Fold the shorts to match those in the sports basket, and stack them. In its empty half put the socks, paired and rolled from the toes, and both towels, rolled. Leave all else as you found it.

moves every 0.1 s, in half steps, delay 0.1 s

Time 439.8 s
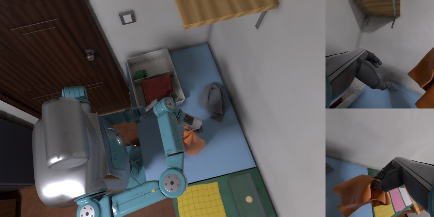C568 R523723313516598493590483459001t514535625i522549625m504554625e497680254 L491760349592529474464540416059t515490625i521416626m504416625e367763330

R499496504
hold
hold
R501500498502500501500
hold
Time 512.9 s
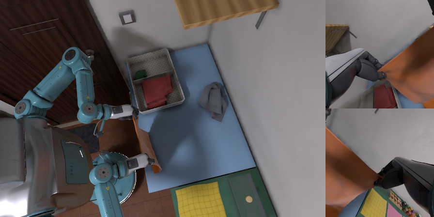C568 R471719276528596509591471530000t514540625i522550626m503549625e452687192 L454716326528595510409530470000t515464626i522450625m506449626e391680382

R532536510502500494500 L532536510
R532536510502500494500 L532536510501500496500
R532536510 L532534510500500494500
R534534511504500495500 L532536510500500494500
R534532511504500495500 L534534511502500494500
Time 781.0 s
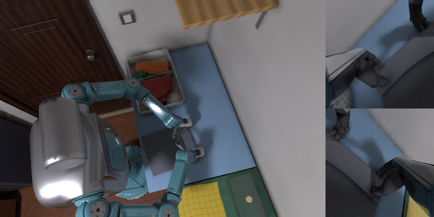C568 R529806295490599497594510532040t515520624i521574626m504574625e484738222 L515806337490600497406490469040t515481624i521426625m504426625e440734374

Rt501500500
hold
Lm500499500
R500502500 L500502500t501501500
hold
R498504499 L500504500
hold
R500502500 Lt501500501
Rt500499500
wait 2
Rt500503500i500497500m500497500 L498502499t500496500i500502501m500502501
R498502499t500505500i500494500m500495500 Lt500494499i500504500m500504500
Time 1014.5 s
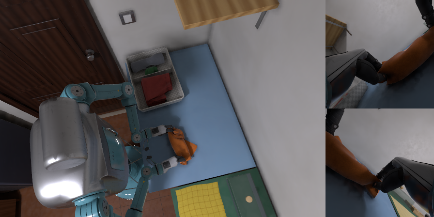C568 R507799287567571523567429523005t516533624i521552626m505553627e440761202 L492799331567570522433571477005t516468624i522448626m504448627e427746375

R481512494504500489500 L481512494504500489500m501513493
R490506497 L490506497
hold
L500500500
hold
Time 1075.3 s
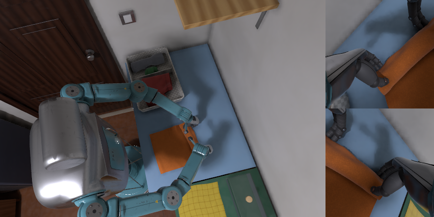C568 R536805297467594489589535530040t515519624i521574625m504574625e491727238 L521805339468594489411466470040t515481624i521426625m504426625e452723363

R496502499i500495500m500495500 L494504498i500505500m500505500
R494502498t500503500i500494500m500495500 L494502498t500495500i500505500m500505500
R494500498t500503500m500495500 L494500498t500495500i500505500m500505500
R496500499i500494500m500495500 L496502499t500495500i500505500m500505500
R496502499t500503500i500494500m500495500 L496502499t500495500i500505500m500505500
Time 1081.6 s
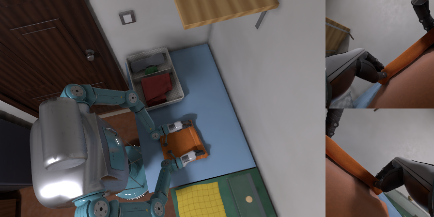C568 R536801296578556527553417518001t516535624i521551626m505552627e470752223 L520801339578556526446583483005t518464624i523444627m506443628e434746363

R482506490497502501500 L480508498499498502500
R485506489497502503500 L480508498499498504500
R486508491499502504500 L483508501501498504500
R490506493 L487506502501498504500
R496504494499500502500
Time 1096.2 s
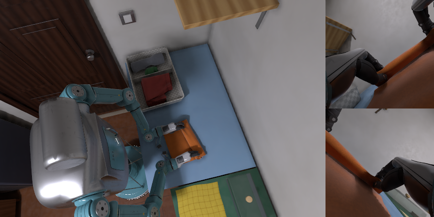C568 R529803295577558526555419519003t515534625i522552626m505552627e464755219 L510802337577558526445581481004t515469625i521451625m503449627e428749368

L491504503
hold
hold
R503498497 L501500504
R503496497t503525490i498484493m500491494 L501498504t502475491i498515493m501509494
R503496497t502511496i499500499m499502497 Lt501488497i499498500m501497498
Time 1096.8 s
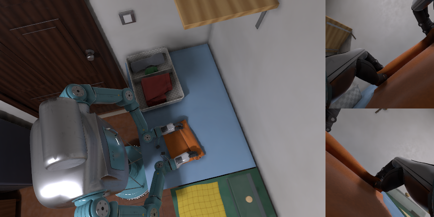C568 R528803295577559526556419519003t515534625i522552626m505552627e464755218 L509802337577558526445581481004t515469625i521451625m503449627e427749368

R503496497t500497499i499511500m499510498 L501498504t500500499i500487500m501490497
R503496497t499494499i495512499m500511498 L501496504t500504500i501490499m501490498
R501494498t499492500i497514499m500513499 Lt500507500i501486498m501487498
R496494499t500493500i497509499m500508500 L496496499i500489499m500490500
R490496497t500498500i499504500m500503500 L490496497i500495500m500495500
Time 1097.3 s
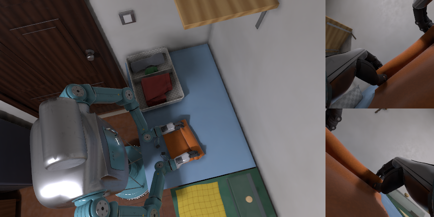C568 R528802294577559526555419519020t515529624i522563625m504564625e464755217 L509801337577558526445581481019t515471624i521438625m504437625e427749369

R489498496i500499500 L489498496t499500500m500500501
R489498496m500499500 L489498496t500499500i500503500
R489498496 L489498496i500502500m500502500
R490498497 L490498497
R494500498 L494500498
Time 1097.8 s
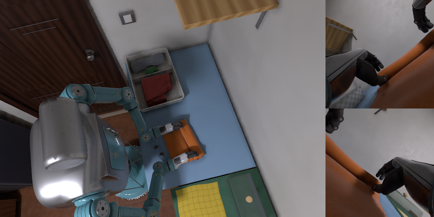C568 R525801293577559526555419519025t515527624i521566625m504567625e463755215 L506800336577559527445581481024t515473624i521434625m504433625e426749370

hold
hold
hold
R496488501498502506500t500494500i500507500m500507500 L496490499498500508500t500507500i500493500m500493500
R492476499496502513500t500491500i500510500m500510500e509488478 L493480496496502513500t500510500i500490500m500490500
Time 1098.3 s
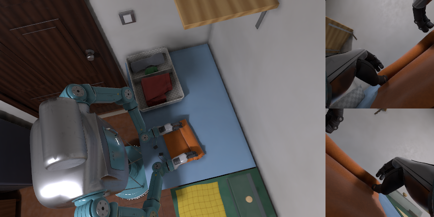C568 R524800293576560525557420519027t515526624i521568625m504568625e463755214 L505800336575560526443580480026t515474624i521433625m504433625e426749371

R490466499493500521500e514482469 L493470496493502521500
R492462499494500525500e517480468 L495468496491502527500
R497468503493500529500 L499470497491500529500
R503474505490500530500 L504474501490500530500e514470530
R509478505490500530500 L510480503490500530500e517468526
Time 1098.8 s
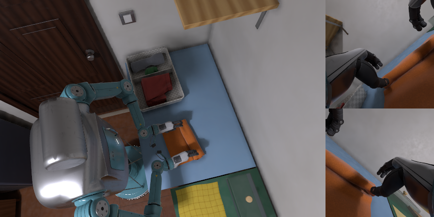C568 R522793293562575521572434523043t515518624i521576625m504577625e467751208 L503794335562576521428565476044t515482624i521424625m504424625e426744379

R513482506490500532500 L513482504490500530500e516470522
R517486507490500532500 L514486502488500532500e515472518
R518488508490500530500 L515488505490500532500e516470516
R517492507490500530500 L517492505490500530500e518472510
R517494505490500532500 L517494505490500530500e518472508
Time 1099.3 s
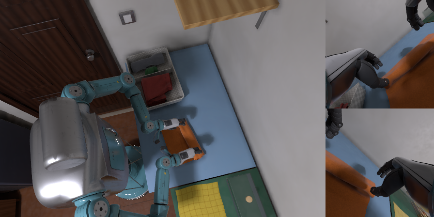C568 R525790295536592512588462529044t515518624i521576625m504577625e475744209 L506790336535593512412537471044t515483624i521424625m504424625e432735384

R519498506490500532500 L517496505490500532500e522472505
R520498509490500532500 L519498506490500532500
R520500509490500532500 L521500507490500530500
R520500509490500530500 L521500507490500530500
R523500507490500530500 L521500507488500532500
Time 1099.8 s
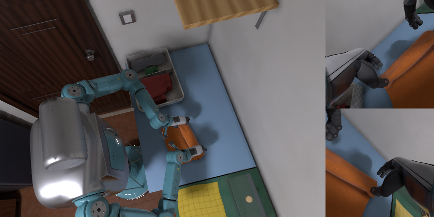C568 R529790296511599503594489531044t515518624i521576625m504577625e482739215 L510790337510599504406511468044t515483624i521424625m504424625e436730385

R522502509490500532500 L523500507488500532500
R524502510490500532500 L523502507490500530500
R524502510490500530500 L523504507491500529500
R520502509493500523500 L519504506492500525500e526482477
R515502505495500517500 L515502505494500519500
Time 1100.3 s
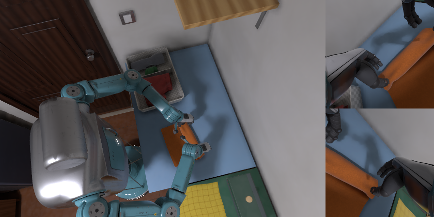C568 R534790298481598493593520531044t515518624i521576625m504577625e488732228 L515791339481598493407480469044t515483624i521424625m504424625e444724379

R508502502497500510500 L508500502
hold
hold
hold
hold
R504506501499500504500 L503508503499500504500
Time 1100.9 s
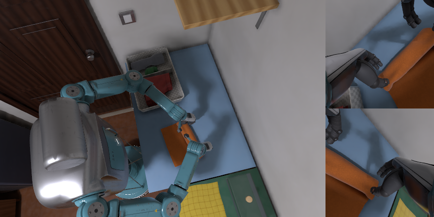C568 R535791299477597492592524531044t515518624i521576625m504577625e489731230 L516791339477597492408476469044t515483624i521424625m504424625e446723378

R506514502499500508500 L507514504497500510500
R507524504498500514500 L510522503496500513500
R507530504495500517500 L511528504495500515500
R506532502496500513500 L507532504496500513500
R502532501498500508500 L503532503497500510500
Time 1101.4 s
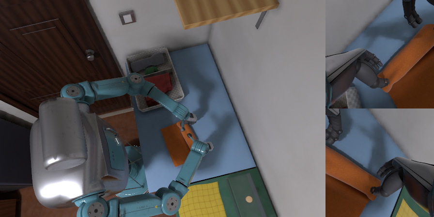C568 R536796299467594489589535530044t515518624i521576625m504577625e489730239 L517796340467594489411465470044t515483624i521424625m504424625e449724371

R500532500499500504500 L500532500
R500530500 L501532498
R500526500 L500526500
R500520500 L500518500
L500510500
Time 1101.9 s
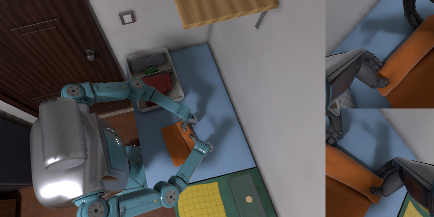C568 R536803299464593488588538529044t515518624i521576625m504577625e487732243 L517803340464593488412462470044t515483624i521424625m504424625e449727367

R500504500
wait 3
L500502500
R500502500
L498504499
R498504499 L498504499
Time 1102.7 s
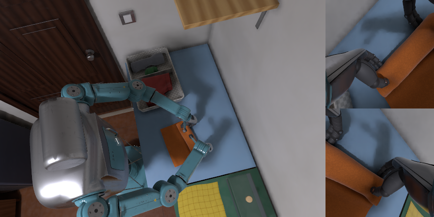C568 R536805299465593488588537529044t515518624i521576625m504577625e487732243 L517804340464593488412463470044t515483624i521424625m504424625e449727366

hold
hold
hold
Rt500505500i500495500m500496500 L500502500t500494500i500504500m500505500
R498500499 L498502499
Ri500495500m500496500 L496502499i500504500
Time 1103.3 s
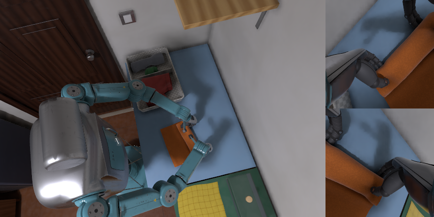C568 R536805299465593488588537530040t515519624i521574625m504575625e487732243 L517805340464593488412462470040t515481624i521426625m504426625e449727366

R496502499t500504500i500495500m500496500 L496502501t500496500i500504500m500505500
R496502499i500495500m500496500 L496502501t500496500m500505500
R496502499t500503500i500495500m500496500 L496502501i500504500m500505500
R496502499t500503500i500495500m500496500 L496502499t499496500i500504500m500505500
R496504499t500504500i500495500m500496500 L496504499t499496500m500505500
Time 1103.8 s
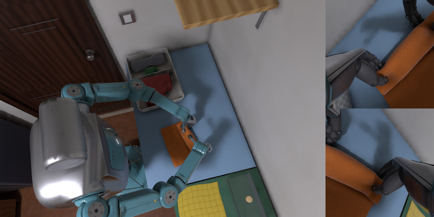C568 R535805299465593488588537530028t515524624i521566625m504569625e487733241 L516805340465593488412463470029t516476624i521431625m504434625e448728367

R496502499i500495500m500496500 L494504498t499495500i500504500m500505500
R494502498t500504500i500495500m500496500 Lt500495500i500504500m500505500
Rt500504500i500495500m500496500 L496500499t500495500i500504500m500505500
R496502499t500504500i500494500m500496500 L496500499t500494500i500504500m500505500
R496502499t500505500i500494500m500495500 L496502499t499494500i500504500m500505500
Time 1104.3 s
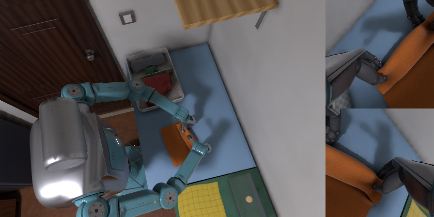C568 R534805299465593489588537529017t516528624i521559626m504563625e486733240 L515805339465593488412463470019t516472625i521436625m504440626e448728368

R494502498t499505500i500494500m500495500 L496504499t499493499i500505500m500506499
Rt499506500i500493500m500495500 L496502499t499492499i500505500m500506499
R497504497t499507499i500493499m500495500 L494502500t500497499i500505500m500506499
Rt500503499i500491498m500495500 Li500506500m500506500
R499502497i500495498m500495500 L497504501i500507499m500506499
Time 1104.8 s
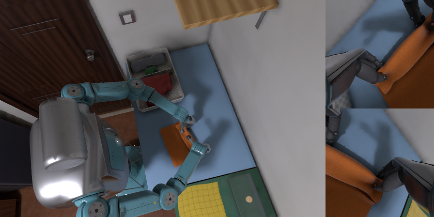C568 R533806298465593489588537530010t515530625i521554627m504556625e486734239 L514805339465593488412463471013t515470625i521441626m504445626e447728369

Rm500495500 Li500507499m500507499
Rm500495500 Li500507499m500507499
Rm500495500 L498504499i500507499
R500502500t500506499m500494500 Li500507499m500502499
Rt501516497i499491497m500497498 Lt500489498i499505498m500504498
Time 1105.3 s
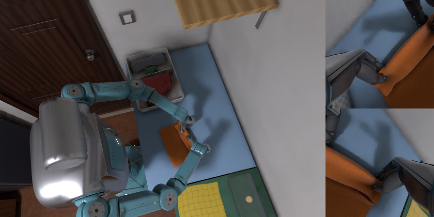C568 R533806298464593488588537529009t515526625i521550625m504550626e486734239 L514805339465593488412463470011t515474626i522447626m504450627e447728369

Rt502526492i498485493m501494495 Lt501478494i498511495m501507496
Rt503534488i497480491m501492494 Lt503469489i498517492m501511494
Lt503467488i498518491m501511494
hold
R501502498 Lt503470489i502517492
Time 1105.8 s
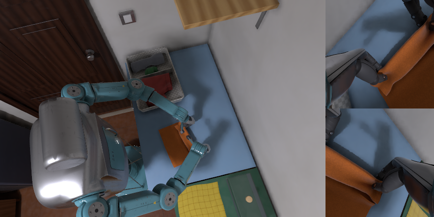C568 R533806298464593488588537529006t515529625i521549625m504551625e486734239 L514806339464593488412463470005t516470625i520449625m504450626e447729369

hold
Lm501511494
hold
R502500501501500496500 L502502501501500496500
R502498501503500490500 L502498501503500490500
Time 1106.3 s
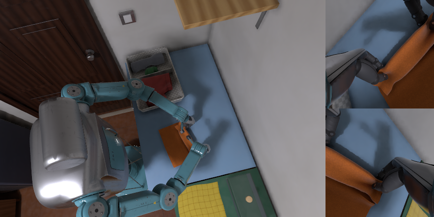C568 R533806298465593489588537529006t515529625i521549625m504551625e486734239 L514806339465593488412463470005t518470625i523449625m508450626e447728369

R503496499506500481500 L504496501506500481500
R504492499509500473500 L506494502509500473500
R504490499510500470500 L507492504510500470500
R504490501510500468500 L507490504510500468500i496517492
R504492501510500468500 L507490504511500466500
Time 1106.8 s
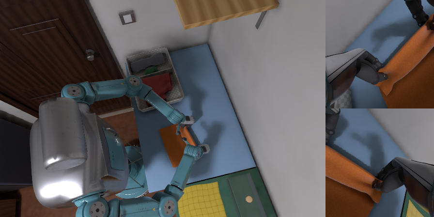C568 R534804298484599495594516531006t515530625i522550625m504551626e485737231 L516804340484599495407483469005t518469625i523449625m508450626e444730374

R504492501510500468500 L505492504511500466500
R504492499510500468500 L505494504510500468500
R506494500510500468500 L508492502510500468500
R506494500510500468500 L507492504510500468500e483514507
R506494502510500468500 L505494504510500468500e484514505
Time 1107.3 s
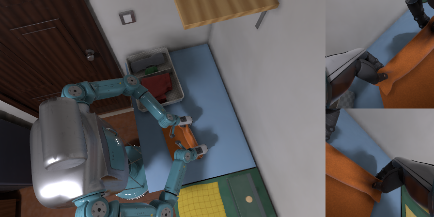C568 R537802299514599505594486531005t515530625i522550626m504552626e480742223 L519802341513599505406514468005t518469625i523448626m508450627e438734378

R504494499510500468500 L503496503510500468500
R503496499510500468500e477518486 L503496503510500468500
R503496499511500466500 L503496503510500468500
R503498499511500466500 L503496503511500466500
R501498498510500468500 L501498503511500466500
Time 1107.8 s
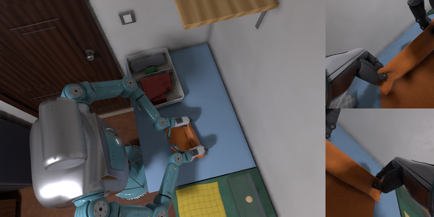C568 R539800300542590514585456528005t516531625i522550626m504552626e474747219 L521800342541590514415543471005t518468624i523448626m508450627e434738378

R501498498508500467500 L499498502512500468500
R501498498509500465500 L499498502512500468500
R499500496511500466500 L499500502510500468500
R499500496510500468500e486512512 L499500502510500468500e497518476
R501500498510502468500 L499500502511498466500
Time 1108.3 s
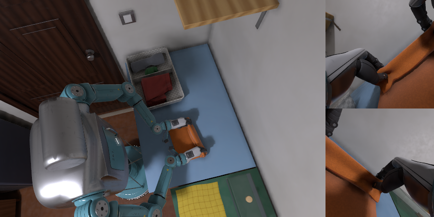C568 R539799300565572522569431523005t516531624i522551626m504552626e467753220 L522799342565573521431569477004t518468624i523447626m508450627e430745374

R501500498510502470500 L499502504510498470500
R499502497507500477500 L497502501507500477500
R501500498505500485500 L499500502505500485500
hold
hold
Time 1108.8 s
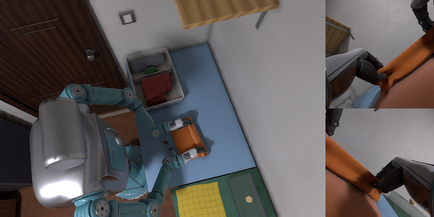C568 R539798300578556527553417518005t516532624i522551626m504552626e465755224 L522798342579556526447583482004t518468624i523447626m508450627e429749367

hold
R497502495499500496500 L496502501503500499500
R492504493500500494500 L490504499503498497500
R484508491500502494500 L482506496504498495500
R480508489502502494500 L478506495504498495500
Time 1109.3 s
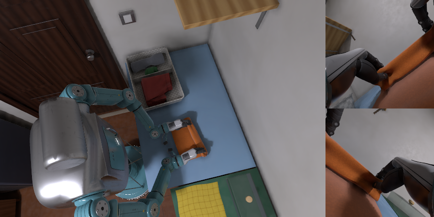C568 R537799299580553527550415517005t516532624i522551626m504552626e464756224 L520799342580554527449584483004t519468624i523447626m508450627e428750366

R478508489 L476508496
R478506489 L476506496
R482504490 L482506498
R488502492497502501500 L485504500499498502500
hold
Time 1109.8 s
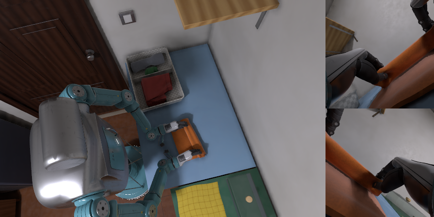C568 R532800297581552527550415517005t516532624i522551626m504552626e461757222 L515800340581553527450585484004t519468624i523447626m508450627e426751366

hold
hold
R499502496 L497502503
R494504494499500502500 L491504501499500502500
R488506492499500504500 L485506500499500504500
R486506491498502506500 L484506499500498506500
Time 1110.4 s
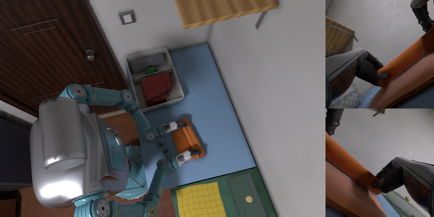C568 R531800297580553527551415517005t516532624i522551626m504552626e460757220 L513800339580553527449585483004t519468624i523447626m508450627e425752367

R484506491 L484506499500498506500
R484508491499502504500 L484506499498498506500e497498510
R484508491496500505500 L484508499498498506500
R484506491496500505500 L485508500498500506500
R488506492 L487508500
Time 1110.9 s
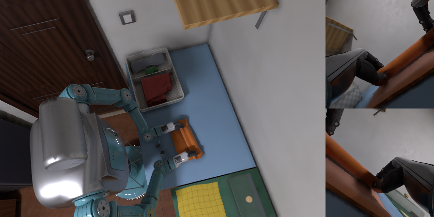C568 R526802295578557526554418518005t516532624i522551626m504552626e459758218 L509802338578557526446582482004t519468624i523447626m508450627e424752368

R492506493499502504500 L489506501501498504500
hold
R499502496
hold
hold
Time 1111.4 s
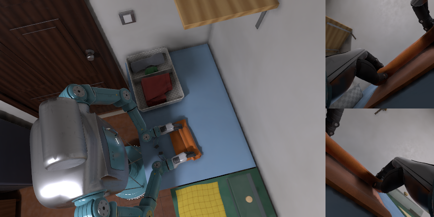C568 R524803294577559526556419518005t516532624i522551626m504552626e458758216 L507803337577559526444581481004t519468624i523447626m508450627e423752369

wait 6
R503500497
R503498497t502522493i498486494m500494496 L499500504t499479492i497512494m496508495
R503496497t500508497i499502498m500505498 L499498504t498492497i498499498m496496498
Rt499497500i499511500m500511499 L501496504t497503500i499485501m497486499
R503496499t499495500i498516500m500513499 L501496504t497505500i500487499m499485498
R501496498t499494500i498513498m500510499 Lt497506501i500490499m499487499
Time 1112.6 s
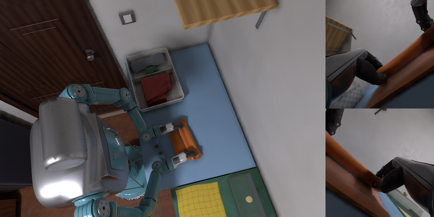C568 R524802294577559526556419518010t516532624i522557626m504559626e458758216 L507802337577559526444581481011t517468624i521441626m504443626e423752369

R496496499t499495501i499509499m500505500 L496498499t498505500
R492498498t500499500i500501499m500501500 L490498497t499502500i500499500m500499500
R490498497 L489498496t500499500i500502500
R489498496i500497501m500499500 L489498496t501497500i500499500m501500500
R489498496 L489498496t501493499i500501500m501500500
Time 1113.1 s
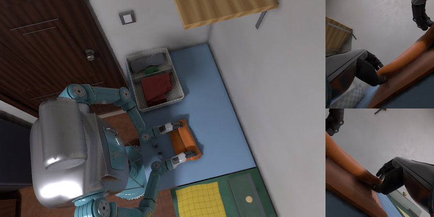C568 R522801294577559525556419518026t515527624i521567625m504567625e457758214 L505801337576559527444581481026t515473624i521433625m504432625e421752370

R489498496 L490498497t501489498i500504499m500502500
R492498498 L494498498t501492498
Lt500495499
Lt500499500i500501500
Lt500501501i500499501
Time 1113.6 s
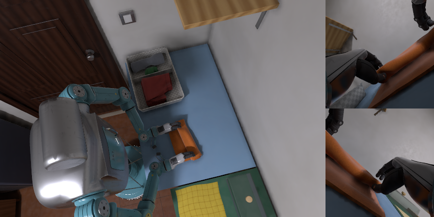C568 R521801293577559525556419518024t515527624i521566626m504567625e456758213 L503801337576559527444581481016t516465623i521435625m504434625e421752371

hold
R498494499499500502500t500494500i500506499m500506500 L498494499499500504500t500502500i500499500m500499500
R496484501498500508500t500490500i500510499m500510500 L495484496497502510500t499508500i500495500m500495500
R492472499495500517500i500509500e509488471 L493474496493502515500t499514500i500491500m500491500
R492464498492500525500t500495500 L493464496491500522500t500515500i500491500m500491500
R496464501491498529500 L497464497490500526500e507474536
